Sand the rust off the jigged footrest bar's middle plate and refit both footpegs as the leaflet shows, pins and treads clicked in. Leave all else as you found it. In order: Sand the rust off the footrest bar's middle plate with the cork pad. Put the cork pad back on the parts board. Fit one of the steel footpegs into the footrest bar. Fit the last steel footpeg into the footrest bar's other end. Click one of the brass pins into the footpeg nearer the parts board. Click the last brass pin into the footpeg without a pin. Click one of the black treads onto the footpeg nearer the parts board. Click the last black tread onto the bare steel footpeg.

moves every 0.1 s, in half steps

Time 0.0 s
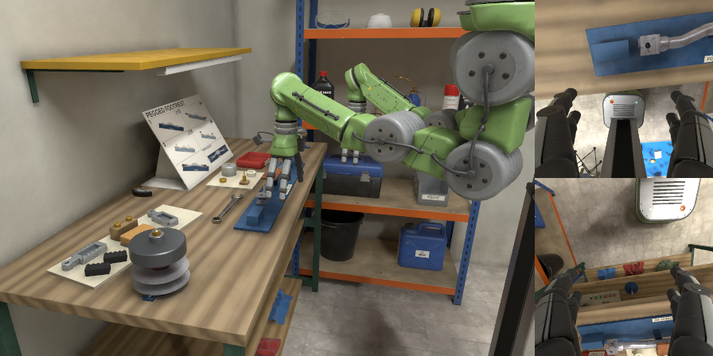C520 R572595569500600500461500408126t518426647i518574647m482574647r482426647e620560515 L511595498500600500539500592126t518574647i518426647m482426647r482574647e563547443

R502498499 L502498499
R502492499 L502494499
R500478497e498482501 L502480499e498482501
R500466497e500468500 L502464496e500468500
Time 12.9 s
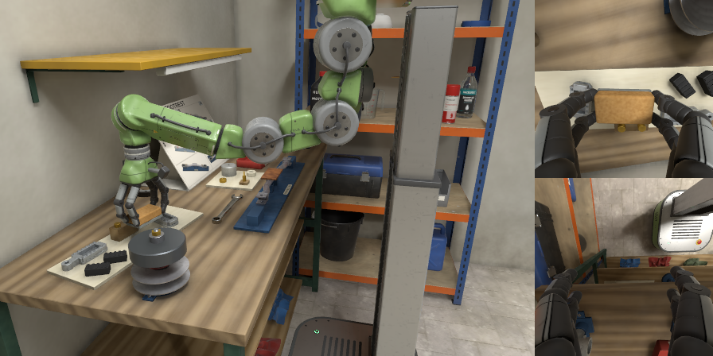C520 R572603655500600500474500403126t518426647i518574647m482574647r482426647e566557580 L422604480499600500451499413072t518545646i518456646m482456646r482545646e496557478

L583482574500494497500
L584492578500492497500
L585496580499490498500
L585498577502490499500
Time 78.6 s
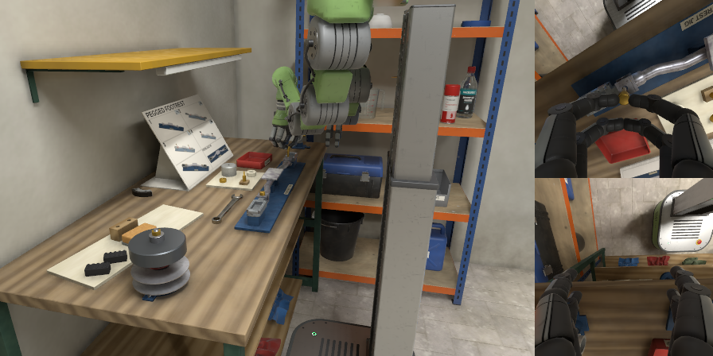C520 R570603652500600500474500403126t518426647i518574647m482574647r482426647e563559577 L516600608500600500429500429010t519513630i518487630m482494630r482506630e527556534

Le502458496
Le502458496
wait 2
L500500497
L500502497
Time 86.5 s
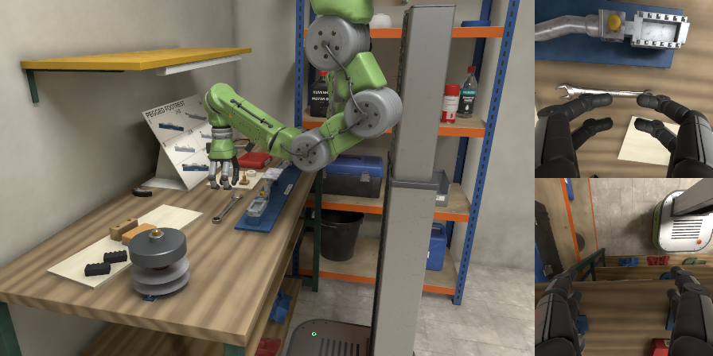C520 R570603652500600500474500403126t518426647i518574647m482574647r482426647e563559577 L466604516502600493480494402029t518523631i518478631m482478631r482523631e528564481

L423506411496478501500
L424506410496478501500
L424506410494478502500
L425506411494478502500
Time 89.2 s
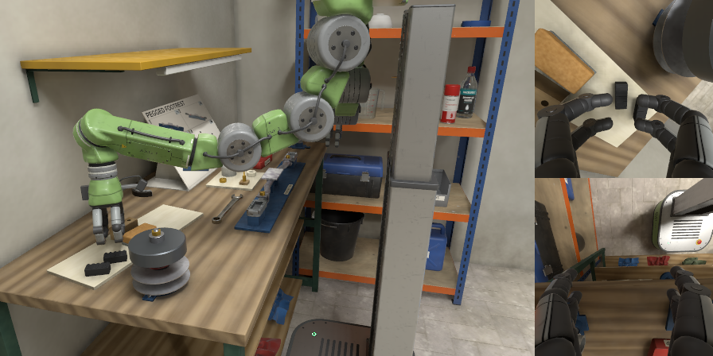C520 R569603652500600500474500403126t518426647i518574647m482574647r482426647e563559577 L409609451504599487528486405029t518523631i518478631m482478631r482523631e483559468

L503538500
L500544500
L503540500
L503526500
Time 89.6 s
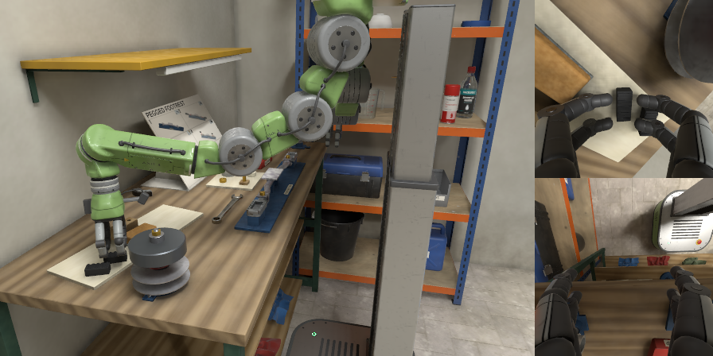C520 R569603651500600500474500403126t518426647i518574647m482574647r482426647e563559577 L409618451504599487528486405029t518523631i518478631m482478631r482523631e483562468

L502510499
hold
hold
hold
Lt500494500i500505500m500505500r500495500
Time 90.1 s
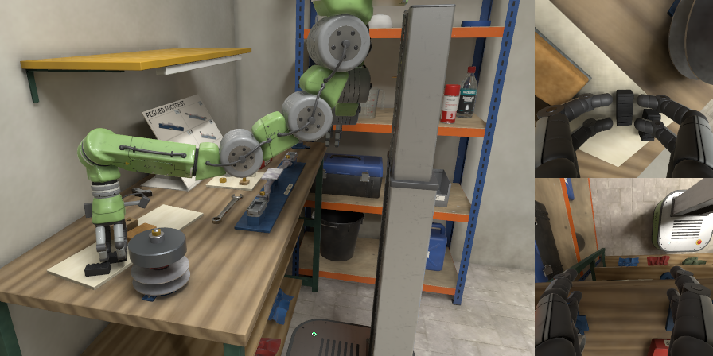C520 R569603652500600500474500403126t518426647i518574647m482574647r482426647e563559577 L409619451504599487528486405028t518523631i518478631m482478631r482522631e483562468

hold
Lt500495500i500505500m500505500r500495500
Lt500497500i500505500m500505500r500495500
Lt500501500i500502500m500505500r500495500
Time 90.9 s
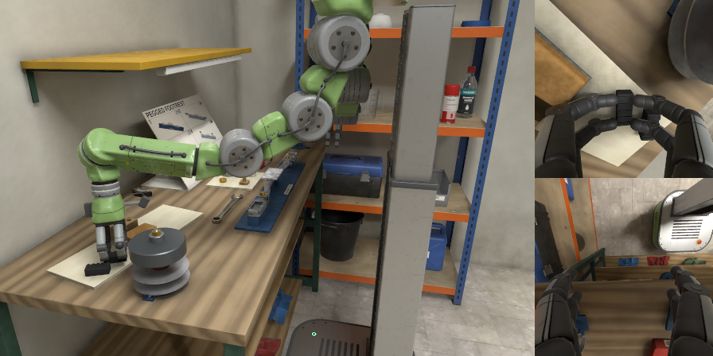C520 R569603652500600500474500403126t518426647i518574647m482574647r482426647e563559577 L409619451504599487528486405016t518518630i518485630m482484630r482517630e483562468

hold
Lt500497498i500505497m500506497r500494497
Li500506497m500507496r500493497
Lt500496498i500507496m500508496r500492496
L503492500i500508496r500491496
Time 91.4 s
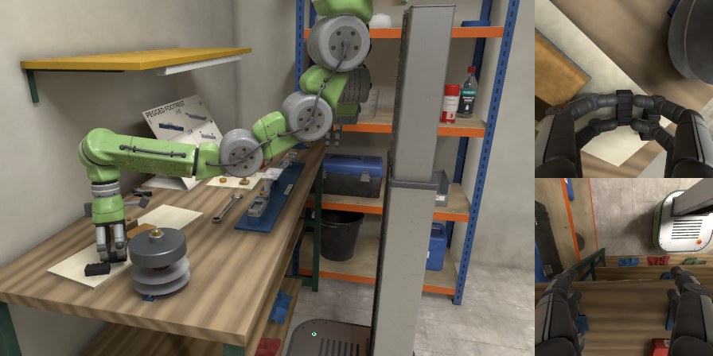C520 R569603652500600500474500403126t518426647i518574647m482574647r482426647e563559577 L409619451504599487528486405016t518517630i518485630m482484630r482517630e483562468

L503480500t500495498m500509496r500490496
L505458506500502500500t500495497i500509495m500510495r500489495
L514436517t500494496i500510495m500511494r500488494
L536436538500514497500
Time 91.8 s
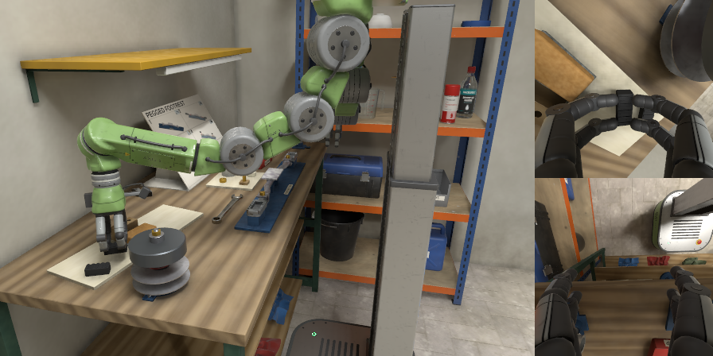C520 R569603651500600500474500403126t518426647i518574647m482574647r482426647e563559577 L410612452503599487527486405016t518517630i518485630m482484630r482517631e484561469

L561454567502536496500t500493496i500511494r500487493
L576478585505560493500
L579490588505576490500
L576498585505584490500
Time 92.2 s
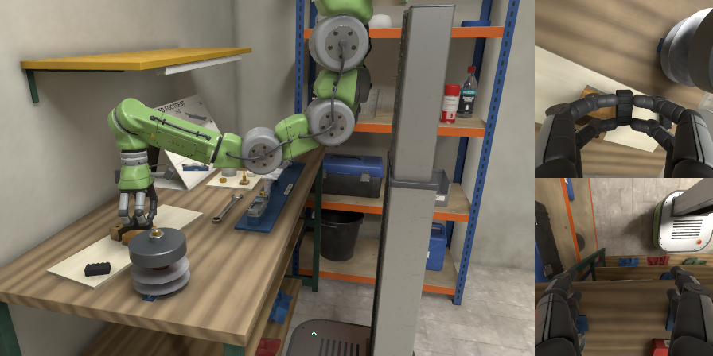C520 R570603652500600500474500403126t518426647i518574647m482574647r482426647e563559577 L424605468502599488490488401016t518517630i518485630m482484630r482517631e497563475

L574500582505586490500
L577502579505586490500
L580500574505586490500
L588500567503588492500
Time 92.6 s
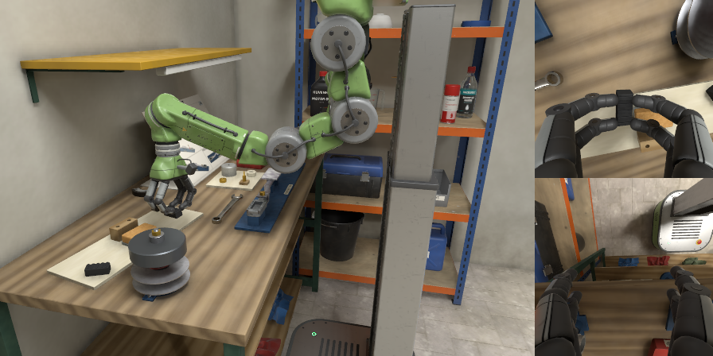C520 R569603652500600500474500403126t518426647i518574647m482574647r482426647e563559577 L439605484500599489435492424016t518517630i518485630m482484630r482517631e512563479

L594498559505588493500
L599498549505586493500
L604496540503588492500
L608496530502586493500
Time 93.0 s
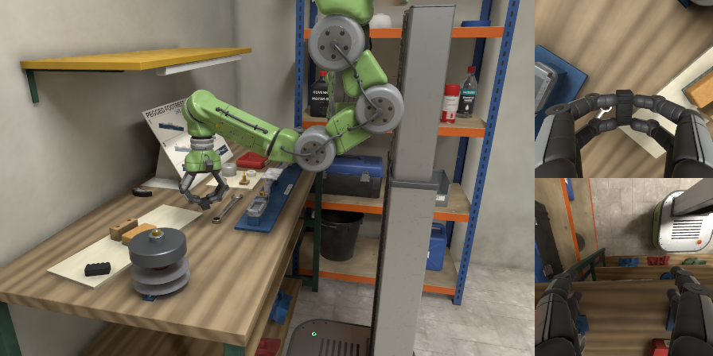C520 R570603652500600500474500403126t518426647i518574647m482574647r482426647e563559577 L459605495498600492403496476016t518517630i518485630m482484630r482517631e530562477

L613496523503584495500
L615496519502572496500
L611496518500546497500
L593498512500522497500
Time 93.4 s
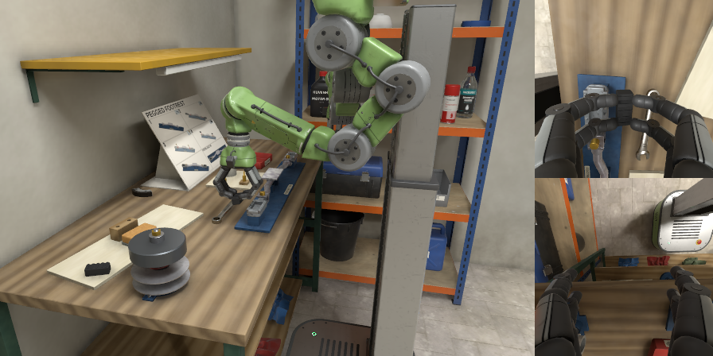C520 R570603652500600500474500403126t518426647i518574647m482574647r482426647e563559577 L481603499496600493403498524016t518517630i518485630m482484630r482517631e549560468

L565500507
L536506505
L515508502
L506508500
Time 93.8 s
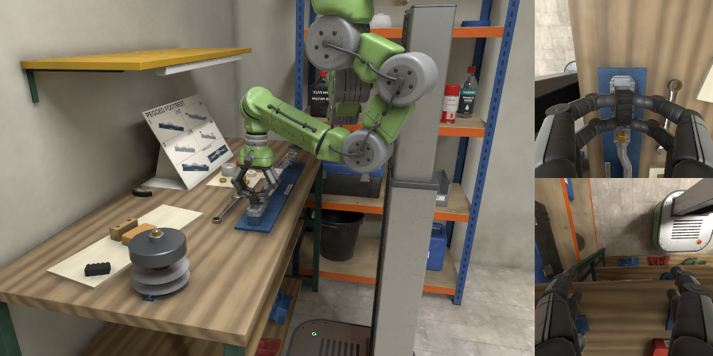C520 R570603652500600500474500403126t518426647i518574647m482574647r482426647e563559577 L490604500497600494404499527016t518517630i518485630m482484630r482517631e555559463

L502504499
hold
hold
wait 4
L500500497
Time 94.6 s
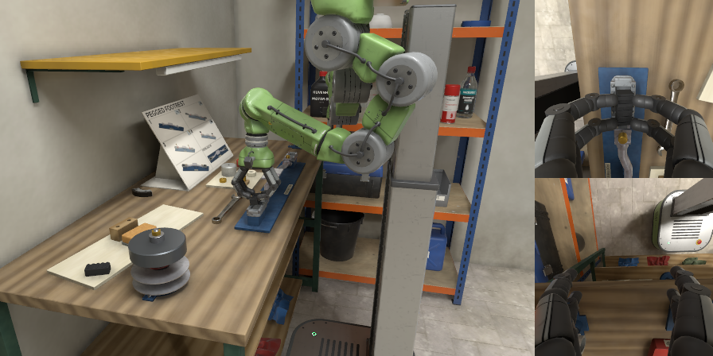C520 R570603652500600500474500403126t518426647i518574647m482574647r482426647e563559577 L491605500498600494404499527016t518517630i518485630m482484630r482517631e555559463

hold
Li500511495m500512494
L500500500500502500500
L502502499500500503500
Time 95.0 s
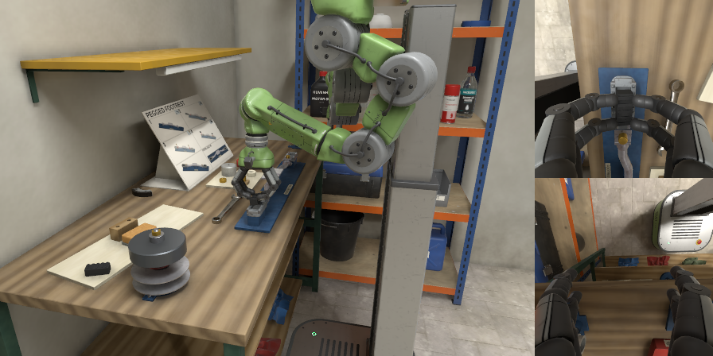C520 R570603652500600500474500403126t518426647i518574647m482574647r482426647e563559577 L491605500497600494404499527016t518517630i518485630m482484631r482517631e555559463

L502504496502498509500
L502504496504498510500
L502506499
L501506502
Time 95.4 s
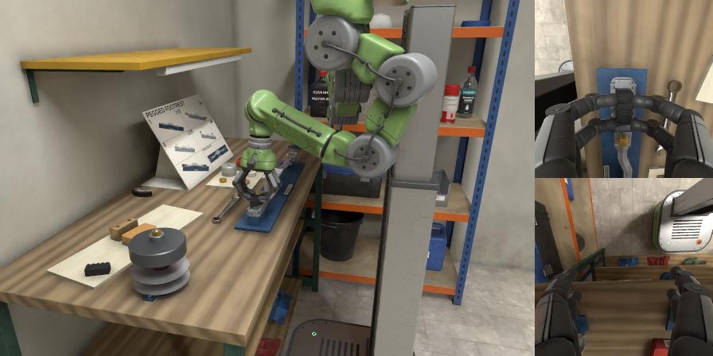C520 R570603652500600500474500403126t518426647i518574647m482574647r482426647e563559577 L491606500492600495404494526016t518517630i518485630m482484631r482517631e558561461

L500506503
L498506504
L498506504501500502500
L501506502505500506500
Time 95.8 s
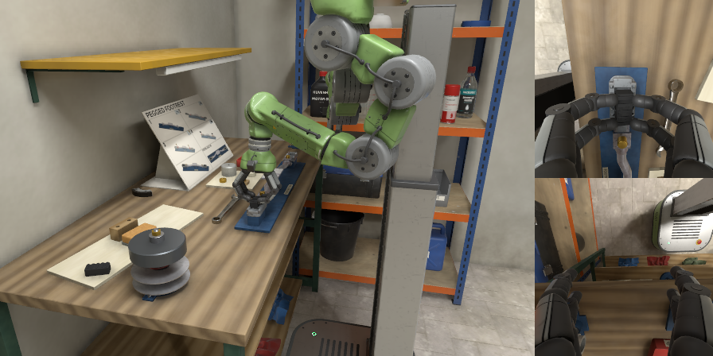C520 R570603652500600500474500403126t518426647i518574647m482574647r482426647e563559577 L491607501492600495404494526016t518517630i518485630m482484631r482517631e557562461

L505508496512500514500
L506508495512500514500
L503504497508498509500
hold
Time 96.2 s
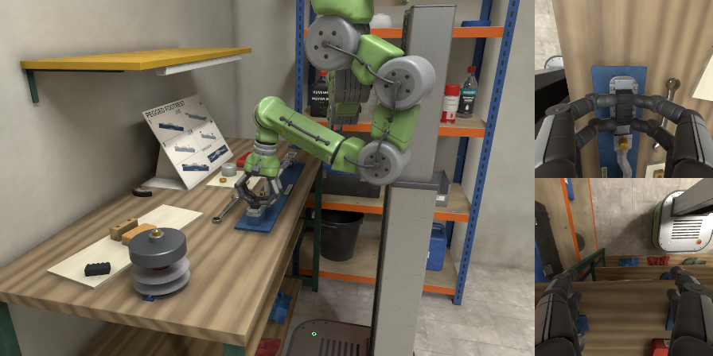C520 R570603651500600500474500403126t518426647i518574647m482574647r482426647e563559577 L491608500484599502404484525016t518517630i518485630m482484631r482517631e563564458

L499500498500500500500
hold
hold
L499500498498500491500t500496498i500506498m500506497r500493497
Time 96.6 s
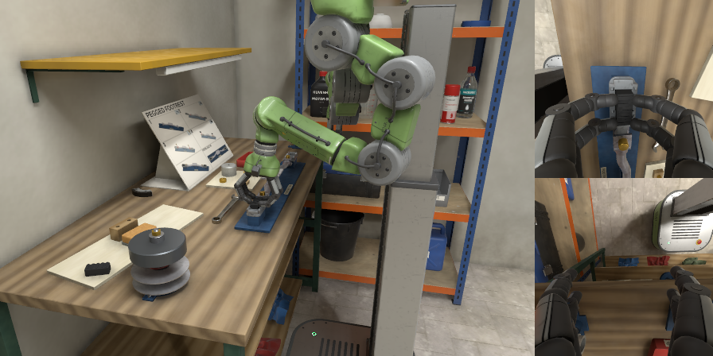C520 R570603652500600500474500403126t518426647i518574647m482574647r482426647e563559577 L491608500484599502404484525016t518517630i518485630m482484631r482517631e563564458

L499500498498500483500t500499500i500501500m500501500r500499500e474506528
L499502498497502479500t500501500i500499500m500499500r500501500e466510535
L499502498497502479500t500502500i500498500m500498500r500502500
Lt500503500i500497500m500497500r500503500
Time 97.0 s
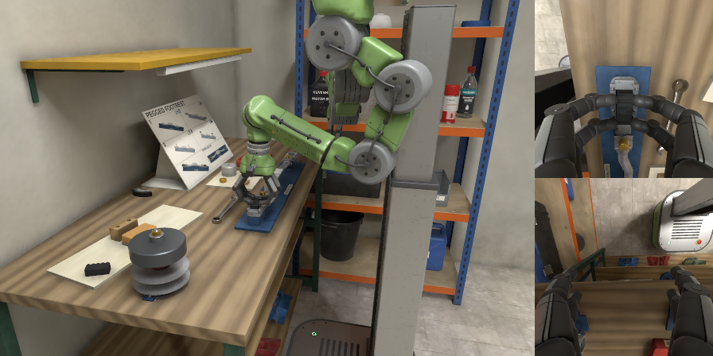C520 R570603652500600500474500403126t518426647i518574647m482574647r482426647e563559577 L491609500498600500404498526018t518518630i518484630m482483631r482517631e557565463

Lt500504500i500497500m500497500r500504500
Lt500502500i500496500m500497500
L502500499500500500500
Lt500495500i500503500m500503500r500497500
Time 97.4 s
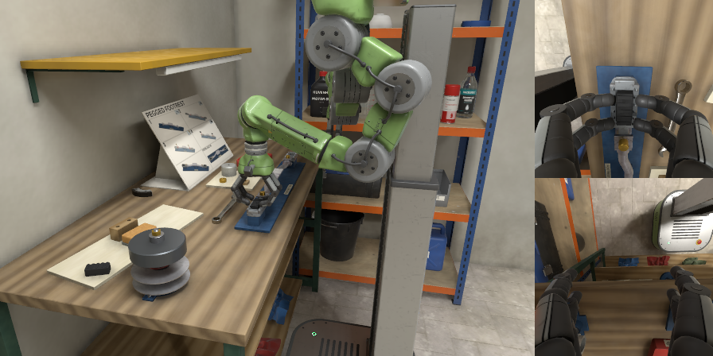C520 R570603652500600500474500403126t518426647i518574647m482574647r482426647e563559577 L491609500500600500403500526025t518521630i518480630m482480631r482521631e557565464

Lt500493500i500505500m500505500r500495500
Lm500505500r500495500
Lt500501500i500505500m500505500r500495500
Lt500499498i500505497m500505497r500495497
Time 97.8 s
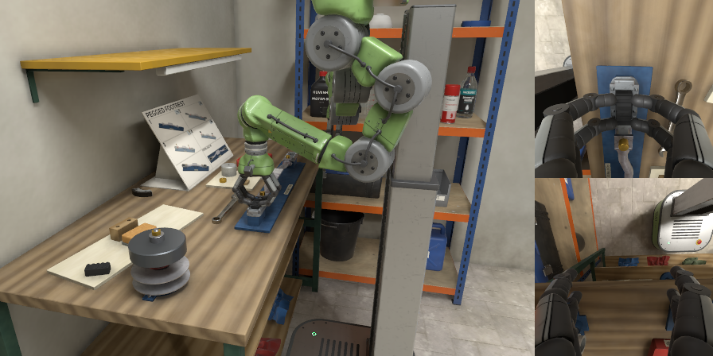C520 R570603652500600500474500403126t518426647i518574647m482574647r482426647e563559577 L491609500500600500403500526017t518517631i518483631m482484631r482517631e557565464

Lt500498498i500506497m500506496r500495497
Li500504498m500505497
Re500498500 L499510498e498512501
L499520498
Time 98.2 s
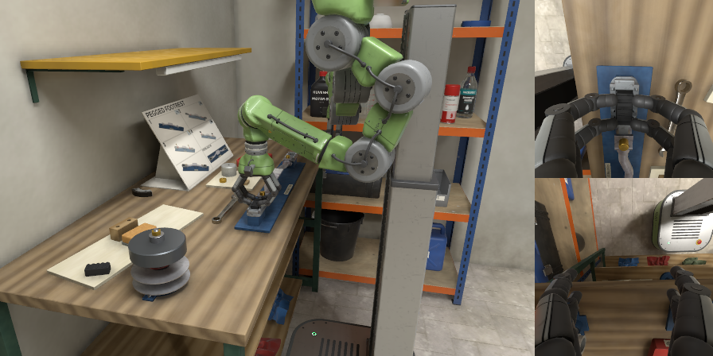C520 R570603652500600500474500403126t518426647i518574647m482574647r482426647e563559577 L491609500499600500403499526016t518517630i518484630m482484630r482517630e557565464

L502528499
L502534499
L500534497
L500528497499500496500
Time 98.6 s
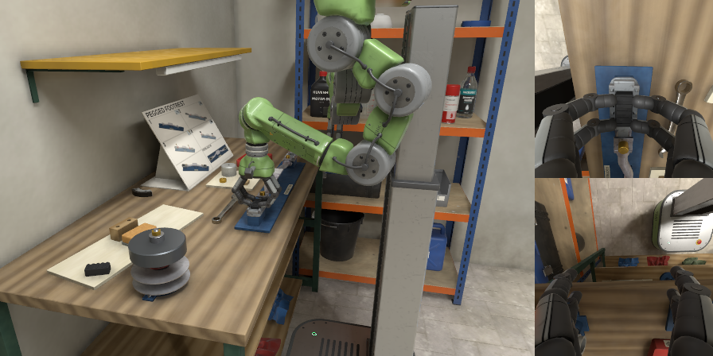C520 R570603651500600500474500403126t518426647i518574647m482574647r482426647e563559577 L491611500498600500404498526017t518517628i518484629m482484629r482517628e557567464

L502510499
L500496497t500497500i500506499m500507499r500494499
L499492498t500496499i500507498m500508498r500492498
L500492500t500495498i500508497m500509497r500491497
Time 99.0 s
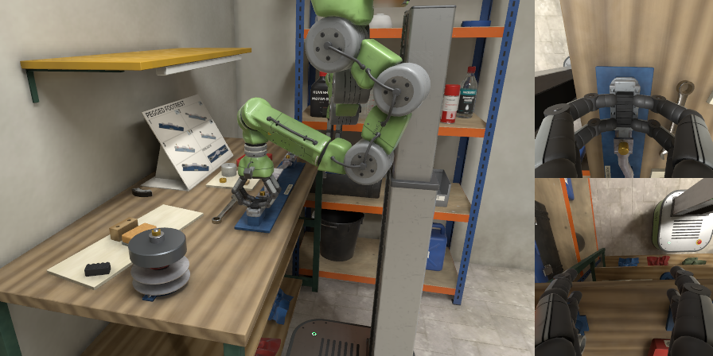C520 R570603652500600500474500403126t518426647i518574647m482574647r482426647e563559577 L491610500500600500403500526017t518518630i518484630m482484630r482517630e556566464

Li500509496m500509496r500490496
L502496499t500494497m500510495r500490495
Lt500493497i500510495m500511494r500489494
hold
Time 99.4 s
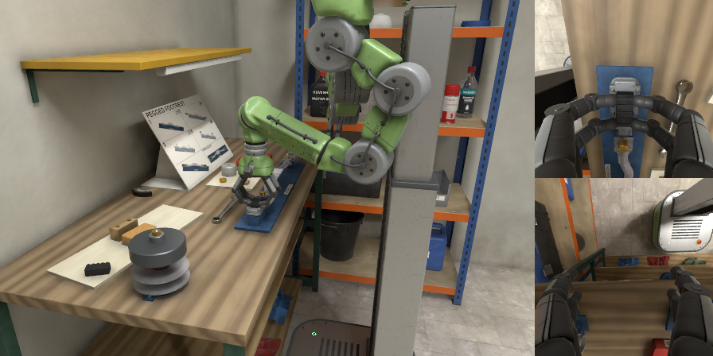C520 R570603652500600500474500403126t518426647i518574647m482574647r482426647e563559577 L491609500500600500403500526017t518517630i518484630m482484630r482517630e556566464

Lt500493496i500511494m500513493r500487493
L502496499
L502494499t500492496i500513493m500514492r500486493
Lt501491496i500514493m500515492r500485492
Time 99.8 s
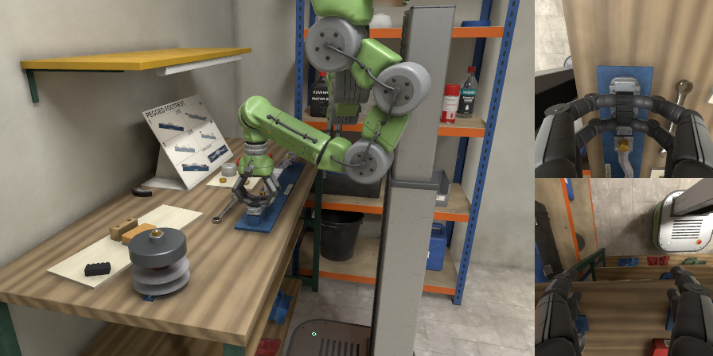C520 R570603652500600500474500403126t518426647i518574647m482574647r482426647e563559577 L491609500500600500403500526016t518517630i518484630m482484630r482517630e556566464

L499494498t501491495i500515492m500516491r500484491
hold
Lt500490495i500516491m500517490r500483490
Lt499489494i500517490m500518488r500482489
hold
Lt500491496i500514493m500515492r500485492
Lt501497499i500505498m500506498r500495498
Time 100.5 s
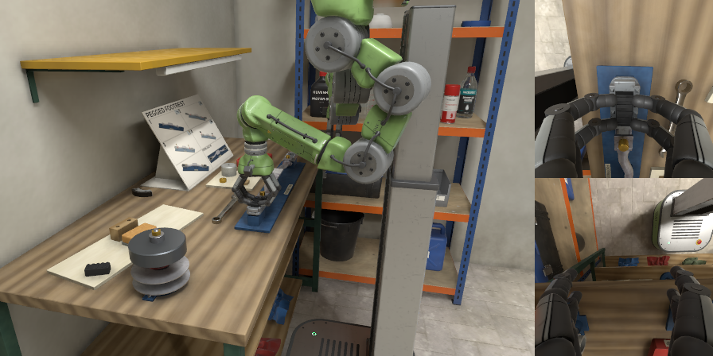C520 R570603652500600500474500403126t518426647i518574647m482574647r482426647e563559577 L491609500500600500403500526016t518517630i518484630m482484631r482517630e556565464

Lt501501500i500499500m500499500r500501500
Lt500502500
Lt500503500i500497500m500497500r500503500
L502500499t500505500i500495500m500494500r500505500
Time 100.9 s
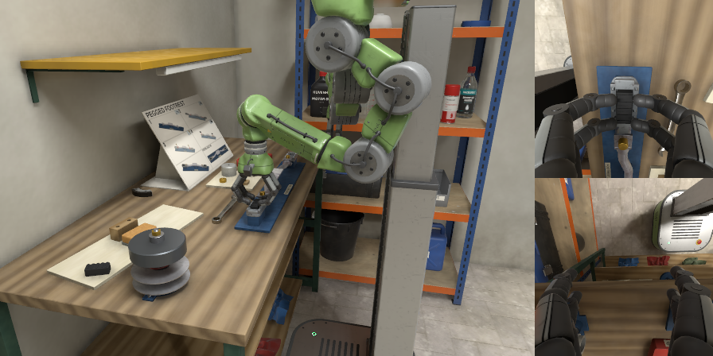C520 R570603652500600500474500403126t518426647i518574647m482574647r482426647e563559577 L491608500500600500403500526020t519519630i518483630m482483631r482518630e556565465

Li500495500m500494500r500505500
Li500496500
hold
hold
L500498500
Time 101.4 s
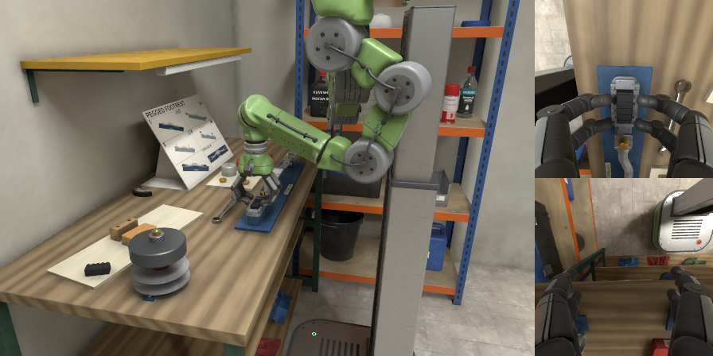C520 R570603652500600500474500403126t518426647i518574647m482574647r482426647e563559577 L491608500500600500403500526028t519523630i518478630m482478631r482522630e556565464

L499484498
L490470501
L458466507500502500500
L424474516500504500500
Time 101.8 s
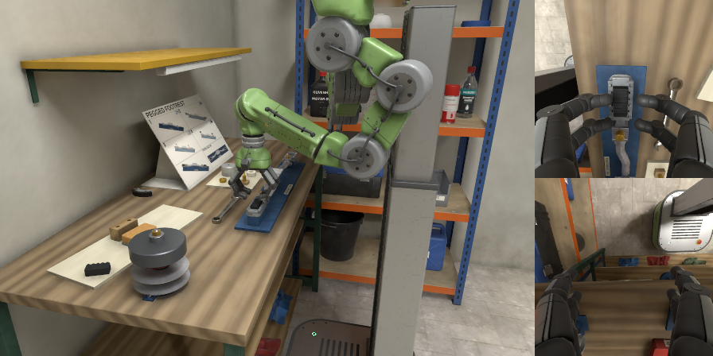C520 R570603652500600500474500403126t518426647i518574647m482574647r482426647e563559577 L488604501500600500404500527028t519523630i518478630m482477631r482523630e553563467

L399486521500512500500
L391498521500520500500
L388508521501526502500
L390512519501530502500
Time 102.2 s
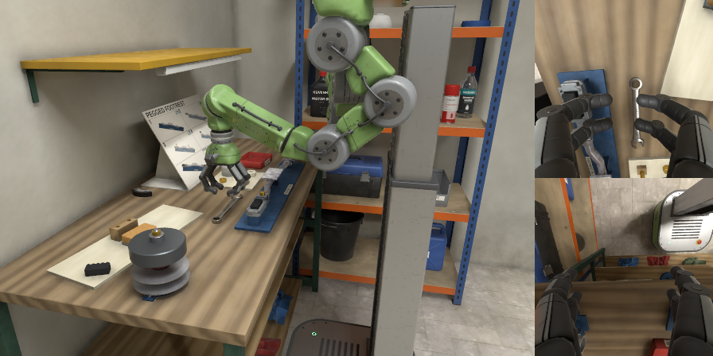C520 R569603652500600500474500403126t518426647i518574647m482574647r482426647e563559577 L466603505501600500408501538028t519523630i518478630m482477631r482523630e533562476

L391516518500534503500
L392518510500536503500
L394518488503534503500
L399516463503534503500
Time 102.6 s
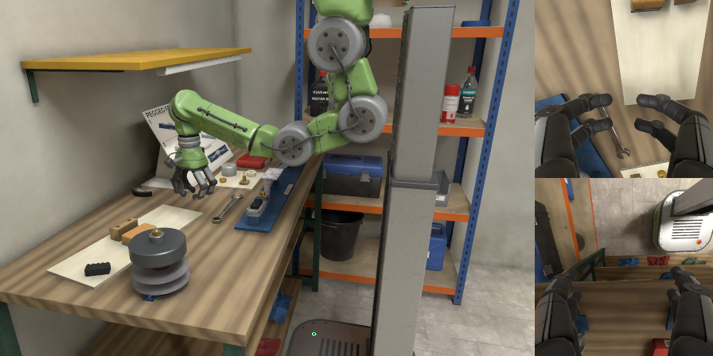C520 R569603652500600500474500403126t518426647i518574647m482574647r482426647e563559577 L444606507502600500419502559028t519523630i518478630m482477631r482523630e514560483

L414512437501534504500
L428508417500536503500
L443504404500534503500
L450500397500534503500
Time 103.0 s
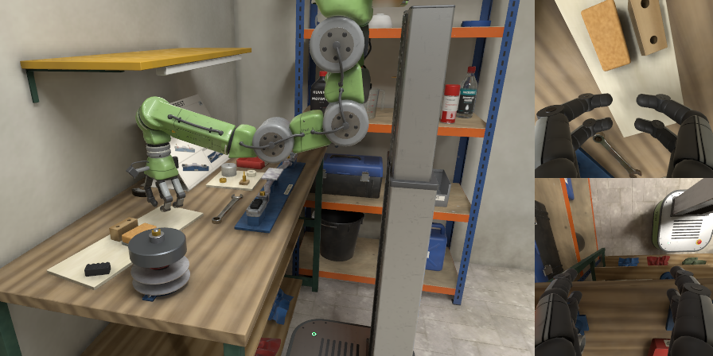C520 R569603652500600500474500403126t518426647i518574647m482574647r482426647e563559577 L428608492501600500436501577028t519523630i518478630m482477631r482523630e503558480

L455500393500534503500
L456500395500534503500
L456500395498534501500
L456500398498534501500
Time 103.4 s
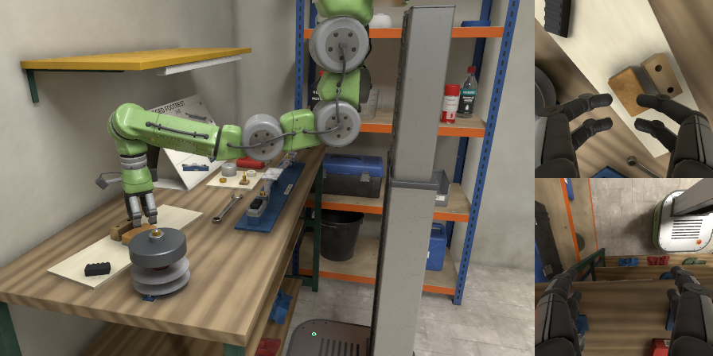C520 R569603652500600500474500403126t518426647i518574647m482574647r482426647e563559577 L418609471501600500457500590028t519523630i518478630m482477631r482523630e495554473

L455498396498534501500
L456500398500532500500
L457500399501526502500
L460498405500518503500
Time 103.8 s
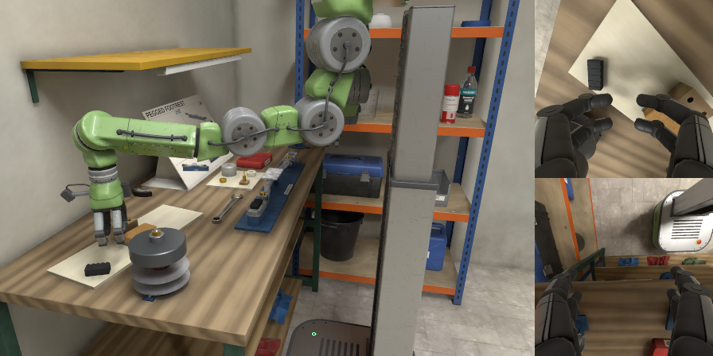C520 R569603652500600500474500403126t518426647i518574647m482574647r482426647e563559577 L409609450501600501478500597028t519523630i518478630m482477631r482523630e484548464

L470498426498510501500
L482498452498504501500
L492498478
hold
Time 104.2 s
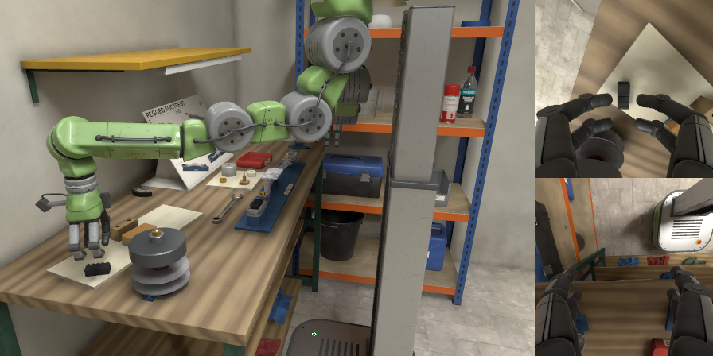C520 R569603651500600500474500403126t518426647i518574647m482574647r482426647e563559577 L404609438501600500482500598028t519523630i518478630m482477631r482523630e478544459

hold
hold
hold
hold
L503498500
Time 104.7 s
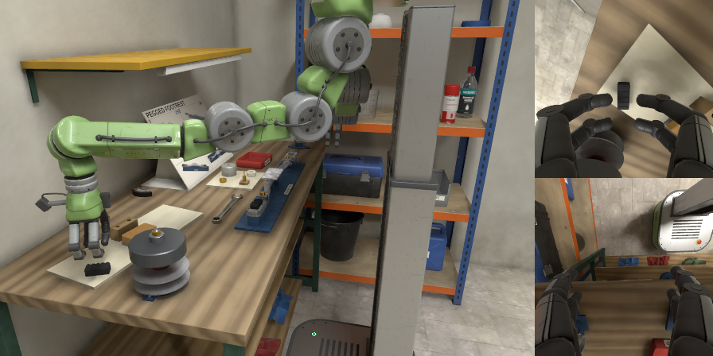C520 R569603651500600500474500403126t518426647i518574647m482574647r482426647e563559577 L404609439500600500482500598028t519523630i518478630m482477631r482523630e478544459

hold
hold
L503510500
L503522500
L503538500
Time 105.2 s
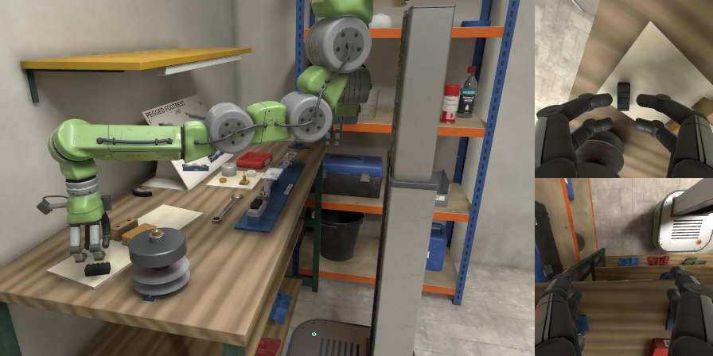C520 R569603651500600500474500403126t518426647i518574647m482574647r482426647e563559577 L404611439501600500482500598028t519523630i518478630m482477631r482523630e478545459

L502544499
L502538499
L502524499
L503512500
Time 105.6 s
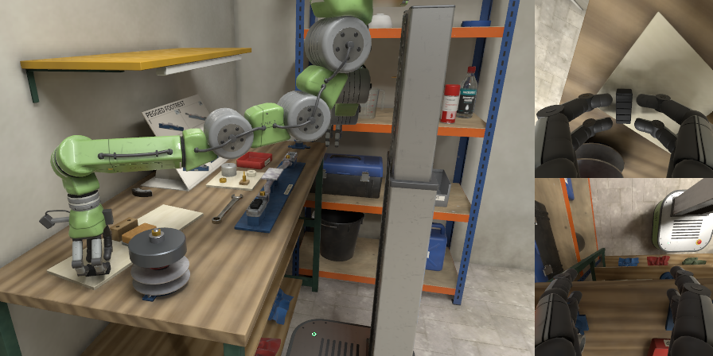C520 R569603651500600500474500403126t518426647i518574647m482574647r482426647e563559577 L404619438501600500482500598028t519523630i518478630m482477631r482523630e478548459

hold
hold
hold
Lt500496500i500502500m500503500r500497500
Lt500494500i500505500m500505500r500495500
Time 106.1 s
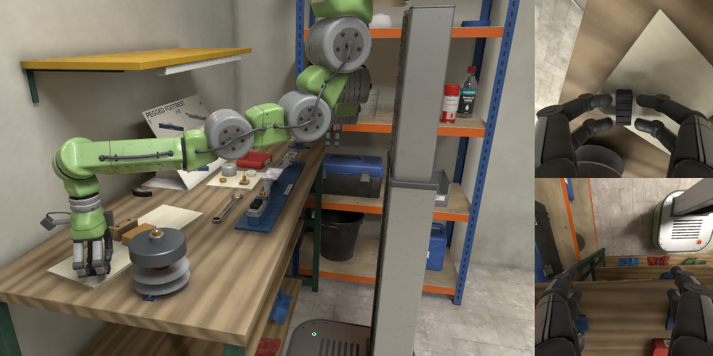C520 R569603651500600500474500403126t518426647i518574647m482574647r482426647e563559577 L404619438500600500482500598027t519522630i518478630m482478631r482522630e478548459

Lm500505500
Li500505500m500505500r500495500
Lt500498500i500505500m500505500r500495500
Lt500503500i500499500m500502500r500498500
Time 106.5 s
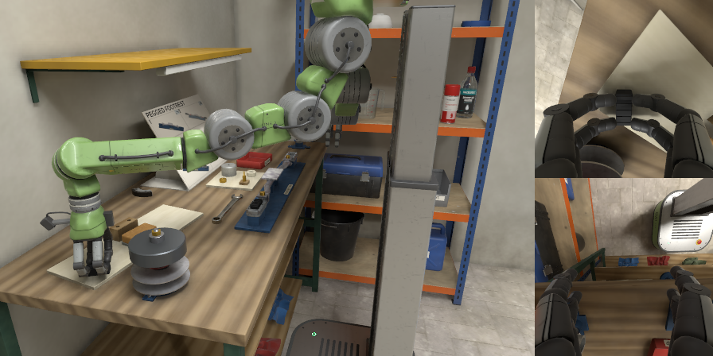C520 R569603651500600500474500403126t518426647i518574647m482574647r482426647e563559577 L404619438500600500482500598018t519517630i518483631m482483631r482517631e478548459

Lt500500499i500504498m500504498r500496498
Lt500499499i500505497m500505497r500495497
Lm500505497
hold
Li500503499
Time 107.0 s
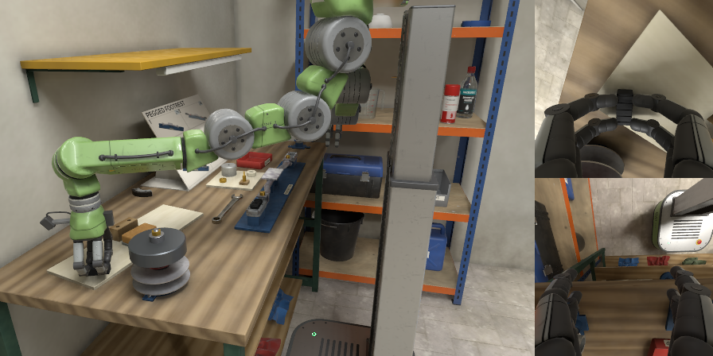C520 R569603651500600500474500403126t518426647i518574647m482574647r482426647e563559577 L404619438500600500482500598017t519517630i518485629m482484630r482516630e478548459

L503500500500502500500
Lt500498499i500504499m500505498r500495498
Li500505498m500506497r500494497
L503498500t500497499m500507497r500493497
L503488500t500497498i500506497r500492496
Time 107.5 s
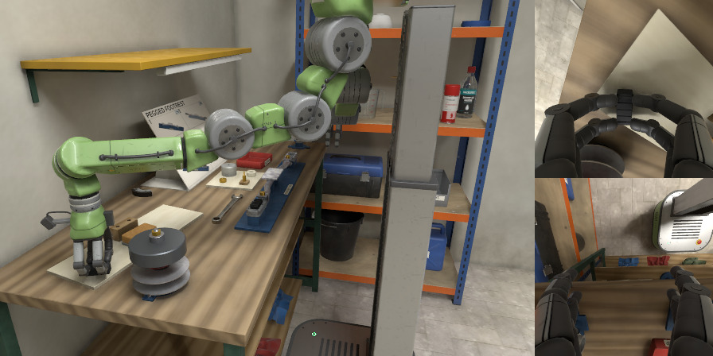C520 R569603651500600500474500403126t518426647i518574647m482574647r482426647e563559577 L404619439500600500483500599016t519517630i518485630m482484630r482516630e478548459

L501472502t500496498i500507497m500508496r500491496
L505446509i500508496m500509496r500490495
L514432525t499495497i500509495m500510495
L530442556500498500500i500510495r500489494
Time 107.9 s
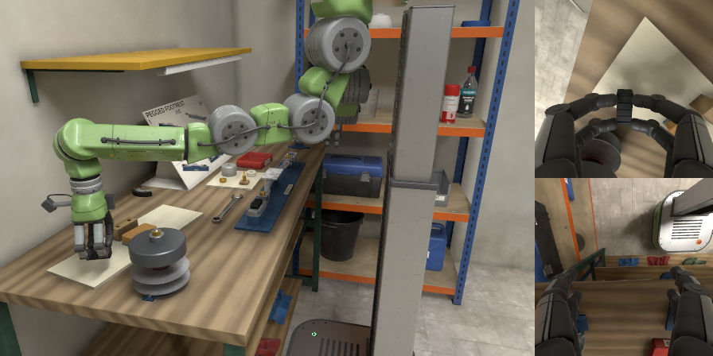C520 R569603651500600500474500403126t518426647i518574647m482574647r482426647e563559577 L406609442500600500483500598016t518517629i518485630m482485630r482516630e480546460

L541462584500496500500t500494497m500511495r500488494
L550482600499492498500
L551494604499488498500
L552500603500486497500
